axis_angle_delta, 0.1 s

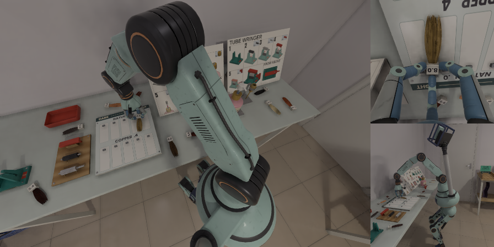R 496 101 36, -1 0 -100, 84 54 -1, 29, tips 0 -22 147, 20 12 147, -19 11 147. Base. Camera 27 165 598, 39 -34 -86, -66 -75 0

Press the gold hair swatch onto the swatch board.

position: 0.0 0.0 0.1; gripper: 1.0; thumb: 0.0 0.9 -0.5; index: -1.2 -0.8 -0.7; middle: 1.1 -0.6 -0.6
